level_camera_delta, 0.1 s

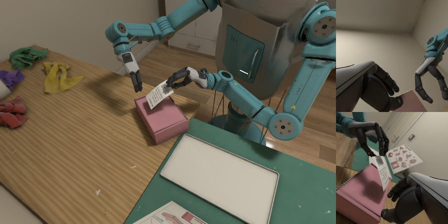R -160 521 611, 6 99 -16, 35 -17 -92, 30, tips 15 24 124, 21 69 126, 4 69 126. L -23 478 567, -94 29 -16, 23 93 30, 11, tips 16 -25 124, 21 -49 124, 4 -52 125. Base. Camera 664, -5 75 66, 100 6 0

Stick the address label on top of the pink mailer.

R500500500500500500501t500499500i500500500m500500500 L501500500500500500489t500492499i500506499m500505499 B500500500
